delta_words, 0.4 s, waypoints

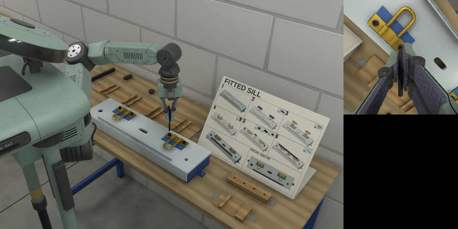R -4 817 1119, 1 100 -8, -100 0 -8, 5. Base. Camera 976, 0 59 81, 100 -1 0

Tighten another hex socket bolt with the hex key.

R right 3 up 5 away 2 ccw 54 close 5 B500500500
